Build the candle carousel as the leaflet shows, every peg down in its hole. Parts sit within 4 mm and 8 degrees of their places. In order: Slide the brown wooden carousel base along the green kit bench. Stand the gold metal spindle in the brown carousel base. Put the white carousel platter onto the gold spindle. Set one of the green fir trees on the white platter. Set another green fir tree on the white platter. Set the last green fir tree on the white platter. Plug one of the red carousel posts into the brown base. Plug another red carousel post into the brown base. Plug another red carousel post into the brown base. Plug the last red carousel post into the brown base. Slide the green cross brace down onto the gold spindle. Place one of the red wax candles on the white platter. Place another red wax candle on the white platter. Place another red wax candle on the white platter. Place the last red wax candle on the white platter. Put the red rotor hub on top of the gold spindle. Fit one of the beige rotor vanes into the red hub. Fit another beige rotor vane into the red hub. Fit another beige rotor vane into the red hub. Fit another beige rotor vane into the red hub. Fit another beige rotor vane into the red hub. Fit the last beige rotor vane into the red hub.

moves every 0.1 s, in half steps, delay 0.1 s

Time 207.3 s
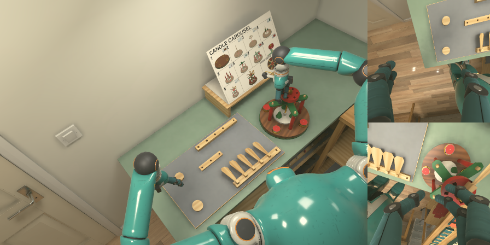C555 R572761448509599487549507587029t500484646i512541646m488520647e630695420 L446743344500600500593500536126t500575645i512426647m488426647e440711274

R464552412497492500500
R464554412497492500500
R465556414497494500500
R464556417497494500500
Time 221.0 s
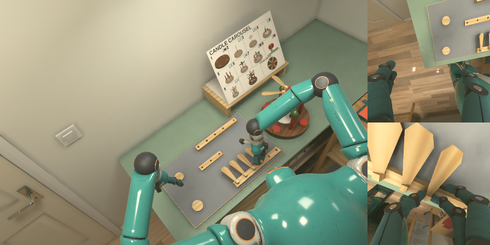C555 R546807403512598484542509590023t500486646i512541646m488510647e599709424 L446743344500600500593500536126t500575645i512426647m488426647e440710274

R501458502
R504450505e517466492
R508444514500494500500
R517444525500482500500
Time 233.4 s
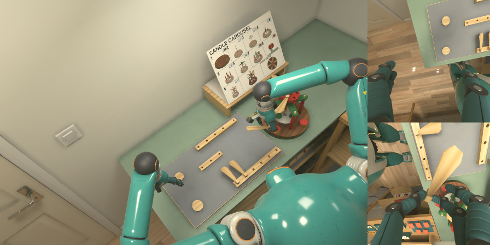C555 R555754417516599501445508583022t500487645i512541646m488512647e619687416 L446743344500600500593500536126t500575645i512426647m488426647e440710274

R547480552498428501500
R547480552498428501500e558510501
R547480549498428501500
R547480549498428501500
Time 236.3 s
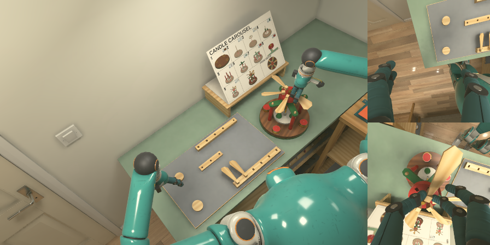C555 R592757457496599509442505418022t500487645i512541646m488512647e658706415 L446743344500600500593500536126t500575645i512426647m488426647e440711274

R500506497502502496500
R499510498
R500510500
R500512500
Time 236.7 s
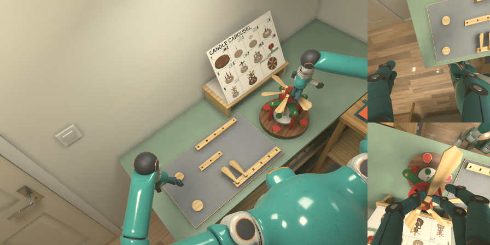C555 R592759457498599510442507419022t500487645i512541646m488512647e658706415 L446743344500600500593500536126t500575645i512426647m488426647e440711274

R502514499
R502516499
R500514500
R500510500
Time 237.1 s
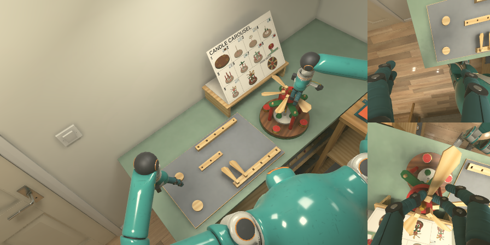C555 R592762456498599510442507419022t500487645i512541646m488512647e658707415 L446743344500600500593500536126t500575645i512426647m488426647e440711274

hold
hold
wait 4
Rt500497500m500503499
Rt500495500
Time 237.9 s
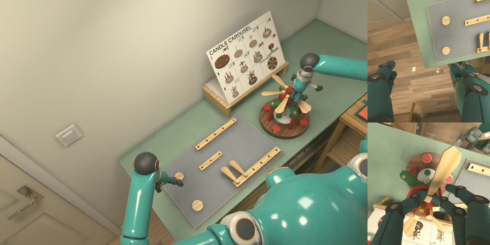C555 R592762456498599510442507419022t500487645i512541646m488512647e659707415 L446743344500600500593500536126t500575645i512426647m488426647e440711274

hold
Rt500499500m500504500
Rm500505500
hold
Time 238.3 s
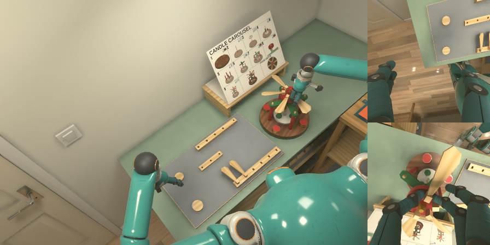C555 R592762456498599510442507419028t500483645i512541646m488516646e659707415 L446743344500600500593500536126t500575645i512426647m488426647e440711274

Rt500501500
hold
hold
R500474500m500501500
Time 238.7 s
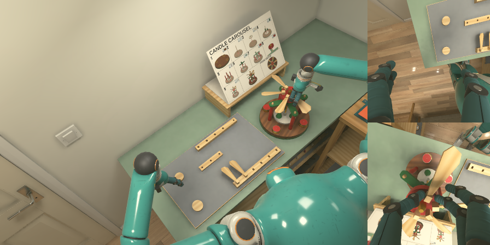C555 R592762456498599510442507419029t500484645i512541646m488519646e659707415 L446743344500600500593500536126t500575645i512426647m488426647e440711274

R496446498
R482434483500502500500
R467442467502508499500
R466466465503534500500
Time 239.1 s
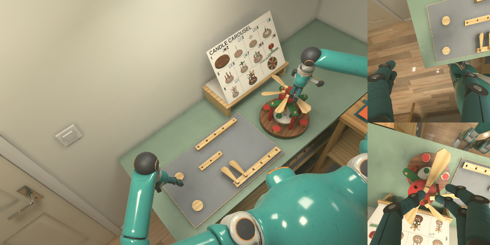C555 R589750453498599511440507420029t500484645i512541646m488520646e656703415 L446743344500600500593500536126t500575645i512426647m488426647e440711274

R469494469503560500500
R463514461501572502500e470484507
R451524449503574500500e460482510
R444530442504574502500e451486515
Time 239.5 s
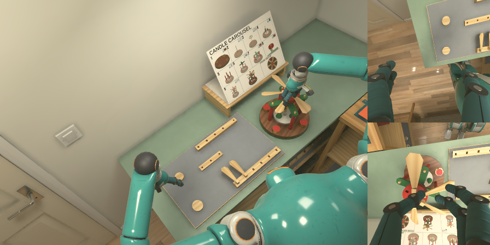C555 R581752444503599512410508458029t500484645i512541646m488520646e649700417 L446743344500600500593500536126t500575645i512426647m488426647e440710274

R440534440504574502500e442488516
R440534440503576500500e436486516
R441532439503576500500e428484512
R441536439503576500500e426490511
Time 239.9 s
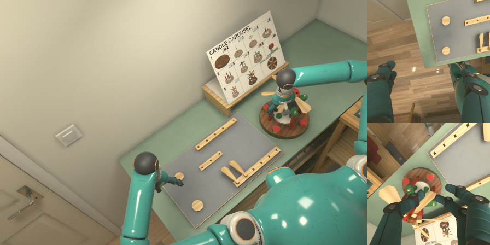C555 R568759431510599510401509511029t500484645i512541646m488520646e636697420 L446743344500600500593500536126t500575645i512426647m488426647e440711274

R440530440503576500500e425488507
R442534441502576499500
R442534441502576499500
R441532442504574499500
